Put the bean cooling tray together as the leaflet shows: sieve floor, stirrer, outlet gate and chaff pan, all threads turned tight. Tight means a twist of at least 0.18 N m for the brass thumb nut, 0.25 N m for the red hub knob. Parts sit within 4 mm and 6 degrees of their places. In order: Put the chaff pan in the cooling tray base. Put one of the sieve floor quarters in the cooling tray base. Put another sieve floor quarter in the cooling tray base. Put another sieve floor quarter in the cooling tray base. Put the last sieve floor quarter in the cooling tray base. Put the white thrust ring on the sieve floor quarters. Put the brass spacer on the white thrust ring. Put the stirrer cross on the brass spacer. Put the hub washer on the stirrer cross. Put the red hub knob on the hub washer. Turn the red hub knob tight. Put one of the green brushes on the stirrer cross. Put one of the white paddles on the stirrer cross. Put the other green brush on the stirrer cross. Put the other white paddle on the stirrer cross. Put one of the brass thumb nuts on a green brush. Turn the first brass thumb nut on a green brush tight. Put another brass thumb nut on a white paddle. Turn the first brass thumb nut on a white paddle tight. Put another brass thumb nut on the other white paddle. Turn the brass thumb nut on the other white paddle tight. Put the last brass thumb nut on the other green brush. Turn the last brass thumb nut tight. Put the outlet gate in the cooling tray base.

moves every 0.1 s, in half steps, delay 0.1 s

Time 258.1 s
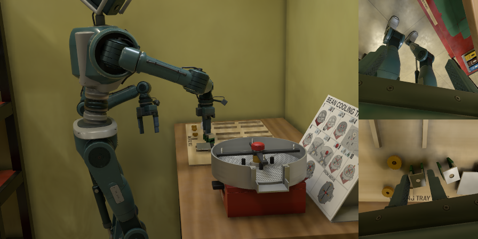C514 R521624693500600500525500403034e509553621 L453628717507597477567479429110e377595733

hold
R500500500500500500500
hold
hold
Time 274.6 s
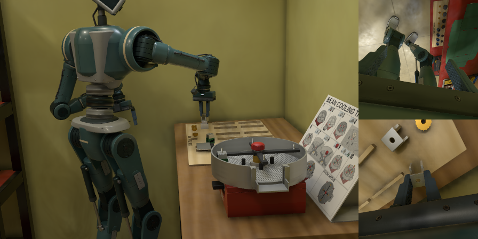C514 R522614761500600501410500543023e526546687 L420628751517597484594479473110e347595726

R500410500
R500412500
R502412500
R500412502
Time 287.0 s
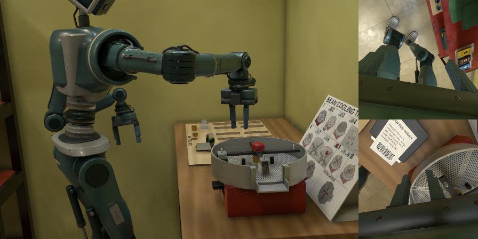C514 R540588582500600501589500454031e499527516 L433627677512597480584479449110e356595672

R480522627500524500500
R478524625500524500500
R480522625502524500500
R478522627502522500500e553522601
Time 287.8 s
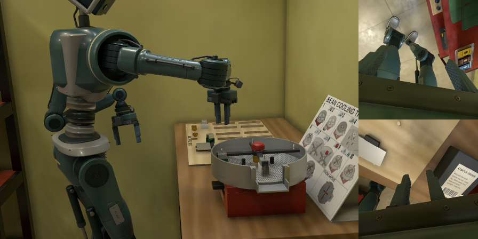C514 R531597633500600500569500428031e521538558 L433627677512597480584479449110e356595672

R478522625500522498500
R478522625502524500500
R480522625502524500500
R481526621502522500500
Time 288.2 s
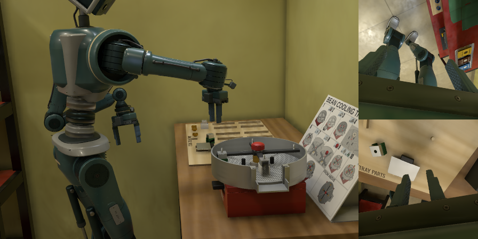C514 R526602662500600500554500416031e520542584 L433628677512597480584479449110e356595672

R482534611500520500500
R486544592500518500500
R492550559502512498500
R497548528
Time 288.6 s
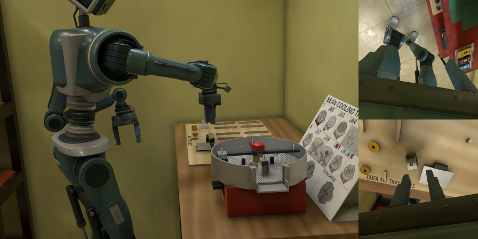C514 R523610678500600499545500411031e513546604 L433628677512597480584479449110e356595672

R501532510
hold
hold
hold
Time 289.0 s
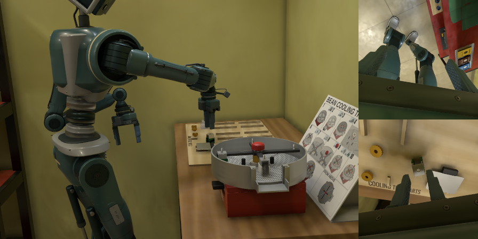C514 R523614680500600500545500411031e511548606 L433628677512597480584479449110e356595672

hold
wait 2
R502500500
hold
hold
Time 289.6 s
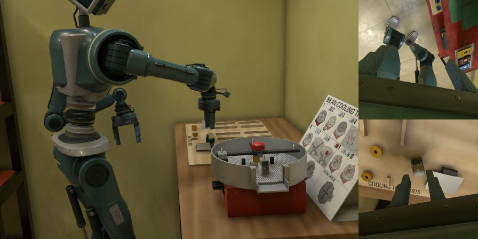C514 R523614680500600500545500411031e511548606 L433628677512597480584479449110e356595672

hold
R498520500
R498540500500498500500
R498550500
R498544500
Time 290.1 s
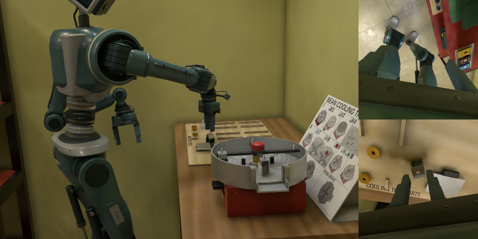C514 R523620680500600500546500411031e510551607 L433628677512597480584479449110e356595672

R498526500
hold
R502500500500500500500
R500500500500500500480
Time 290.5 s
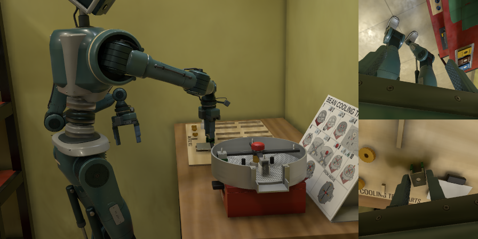C514 R523624680500600500546500411031e509552607 L433628677512597480584479449110e356595672

hold
hold
hold
R502500500
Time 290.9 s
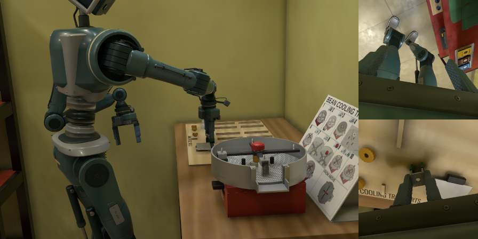C514 R523624680500600500546500411023e509552607 L433628677512597480584479449110e356595672

hold
hold
hold
R500478500
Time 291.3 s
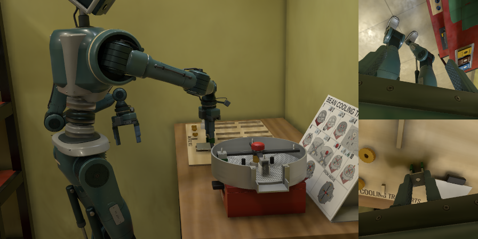C514 R523624680500600500546500411023e509552607 L433628677512597480584479449110e356595672

R503454494500502500500
R512432466500506500500
R523424435500510502500
R534430410500510502500
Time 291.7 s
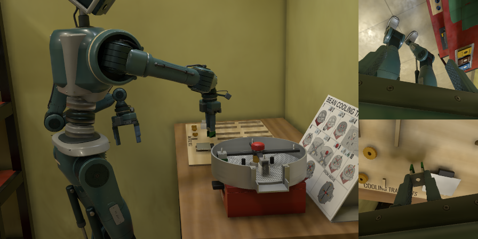C514 R527609671500600501541501409023e515547598 L433628677512597480584479449110e356595672

R541442395498510502500
R540452389498510502500
R542452387498510500500
R542454385500510500500
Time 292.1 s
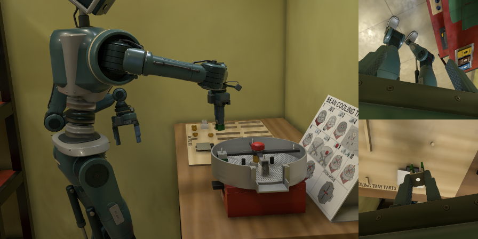C514 R534600651500600500536500407023e521542576 L433628677512597480584479449110e356595672

R544454385500510502500
R544456387498510502500
R544456387498510500500
R542460387498510500500
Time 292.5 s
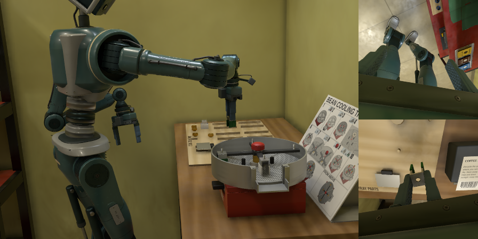C514 R543591627500600500529500404023e520536555 L433628677512597480584479449110e356595672

R544464385500510500500
R544468385500510502500
R543470383500510500500
R543472383498510500500
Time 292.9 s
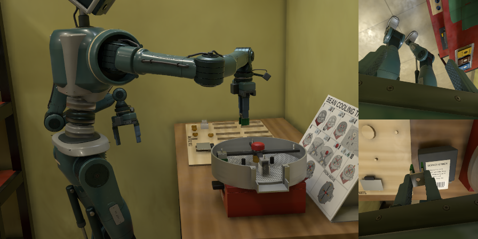C514 R553584602500600501522501402023e514532537 L433628677512597480584479449110e356595672

R543476383498510500500
R545480382500510500500
R545482380500510500500
R545484378498510500500
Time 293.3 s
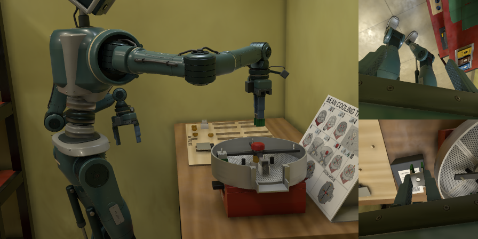C514 R563579574499600501514501401023e507529526 L433628677512597480584479449110e356595672

R543484381498510500500
R543484383500510500500e483486478
R543486383500510500500e488486485
R541500393500510498500
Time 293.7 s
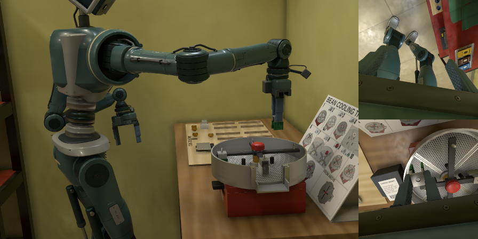C514 R572576552499600501507501400023e504526521 L433627677512597480584479449110e356595672

R536516406498508498500
R525530435
R512538466498502500500
R505528489
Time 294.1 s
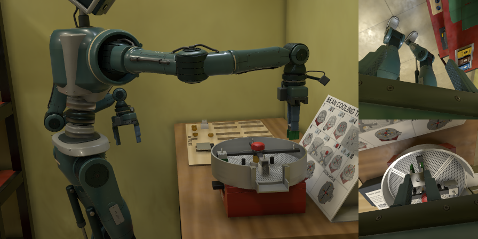C514 R577582537499600500503500400023e504527521 L433628677512597480584479449110e356595672

hold
hold
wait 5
R498502500
R498506500
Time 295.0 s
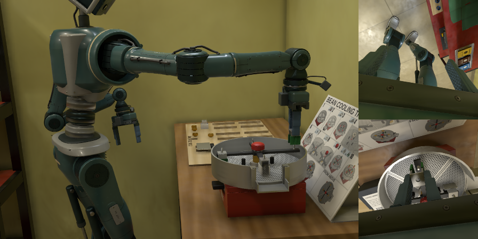C514 R577582538499600500503500400023e504527521 L433628677512597480584479449110e356595672

R498508500
R500510500
R500512500
R500512500
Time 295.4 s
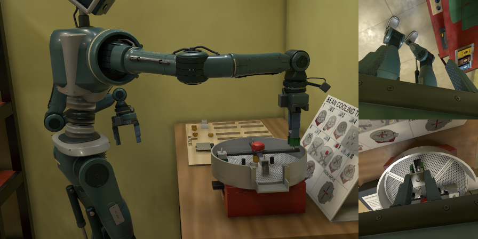C514 R577584538499600500503500400023e504528521 L433628677512597480584479449110e356595672

R500510500
R500510500
R500512500
R500512500
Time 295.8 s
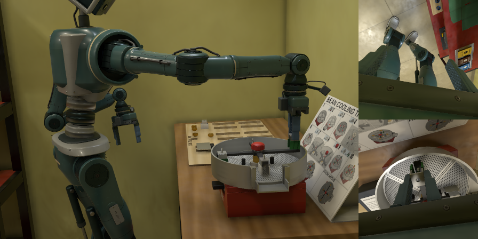C514 R577587538499600500503500400023e504528521 L433628677512597480584479449110e356595672

R500512500
R500510500
R500510500
R500510500
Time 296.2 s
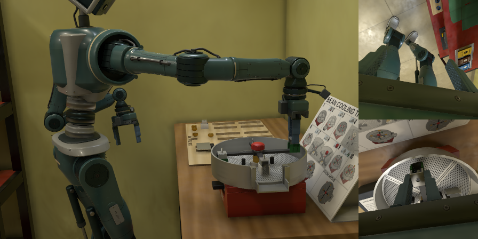C514 R577589538499600500503500400023e504529521 L433628677512597480584479449110e356595672

R500512500
R500510500
R500510500
R500510500
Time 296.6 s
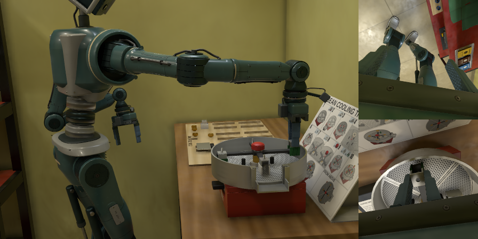C514 R577592537499600500503500400023e504530522 L433628677512597480584479449110e356595672

R500512500
R500512500
R500510500
R500510500
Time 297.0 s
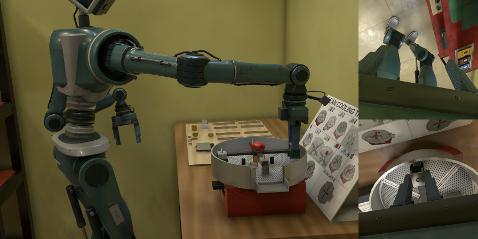C514 R577594537499600500503500400023e504530522 L433628677512597480584479449110e356595672

R500510500
R500512500
R500512500
R500510500
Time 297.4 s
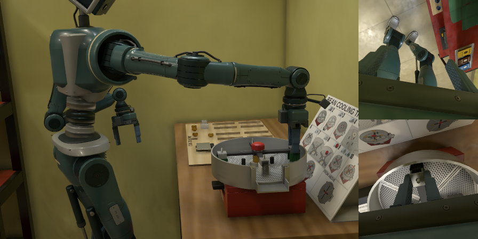C514 R577597537499600500503500400023e504531522 L433628677512597480584479449110e356595672

R500508500500500498500
hold
hold
R500500500
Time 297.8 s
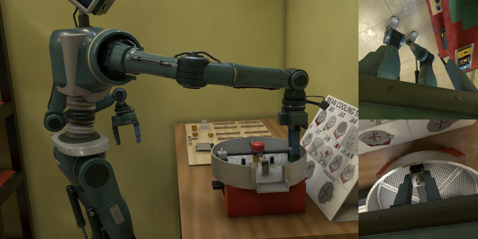C514 R577597537500600500503500400023e504531522 L433628677512597480584479449110e356595672

hold
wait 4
R500502500500500500510
R500502500500500500508
hold
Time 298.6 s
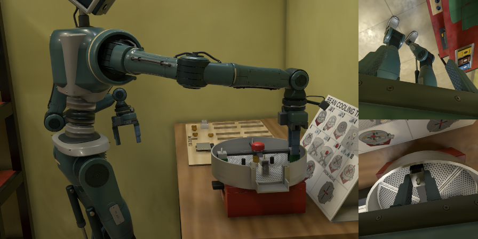C514 R577597537500600500503500400033e504531522 L433628677512597480584479449110e356595672

hold
hold
hold
hold
hold
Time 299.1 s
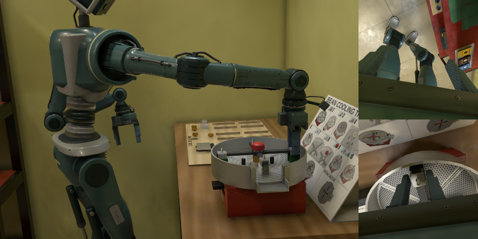C514 R577597537500600500503500400031e504531522 L433628677512597480584479449110e356595672

hold
R500476498
R498452504
R494436535
R490436570
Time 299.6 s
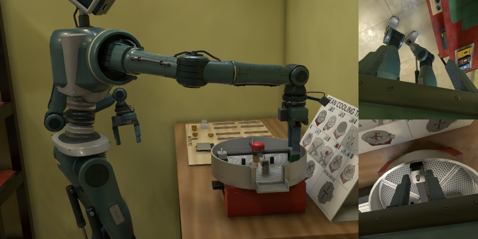C514 R577591538500600500503500400031e504529521 L433627677512597480584479449110e356595672

R487454602
R483480621
R482496631
R482500631
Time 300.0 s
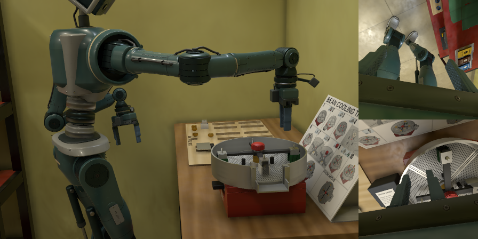C514 R573583564500600500503500400031e508529526 L433628677512597480584479449110e356595672

R480500631
R480500631502502500500
R478500629e535504565
R476502629
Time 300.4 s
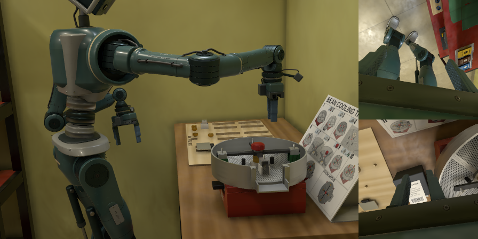C514 R569583591500600500502500400031e515531538 L433628677512597480584479449110e356595672

R472500628
R466500627
R459500625
R455502624500502500500
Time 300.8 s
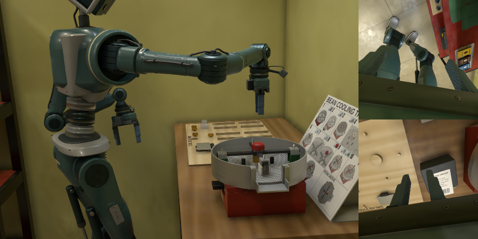C514 R561583618500600500502500400031e521533555 L433628677512597480584479449110e356595672

R451502622
R447502621
R445500619
R442500617
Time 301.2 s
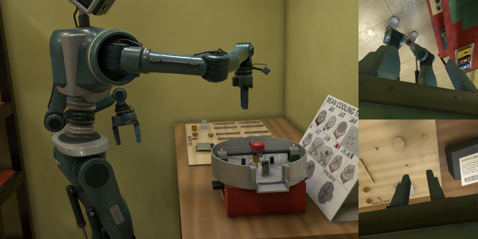C514 R552583641500600500501500400031e523534574 L433628677512597480584479449110e356595672

R440500617
R441500617
R442500617
R446502609
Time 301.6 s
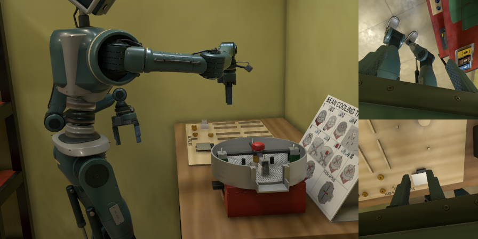C514 R539583665500600500501500400031e519534596 L433628677512597480584479449110e356595672

R457502585
R470500560
R485498530502502500500
hold
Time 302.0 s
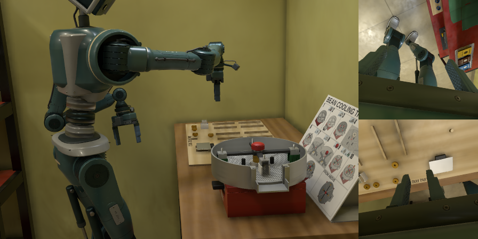C514 R531583682500600500501500400031e514533609 L433628677512597480584479449110e356595672

R500500500
hold
hold
B501503500
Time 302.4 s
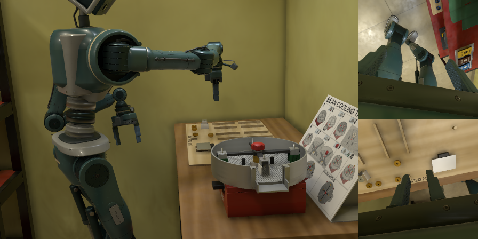C514 R531583682500600500501500400031e514533609 L433628677512597480584479449110e356595672

B503507500
B505512500
B507517500
B509522500
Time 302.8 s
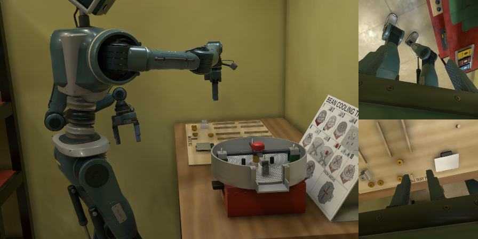C514 R530583687500600501501501400031e513533613 L432627682512597480584479449110e355595677

B510526500
B512530500
B513533500
B514535500
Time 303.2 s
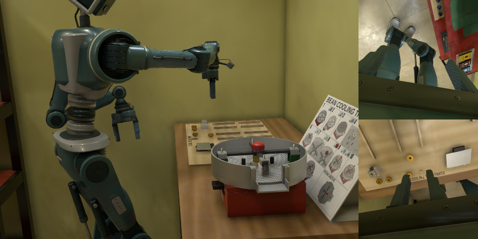C514 R528583700500600501501501400031e511533626 L430627695512597480584479449110e353595690

B515536500
B516538500
B515538500
B515538500
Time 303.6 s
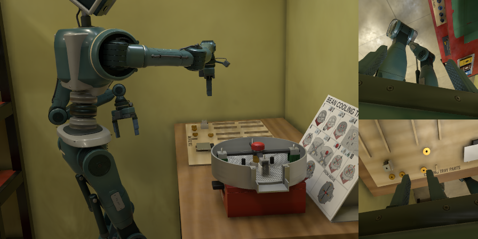C514 R525583717500600500501500400031e508533643 L427628712512597480584479449110e350595707

B515536499
B514535499
B513532500
B512530500
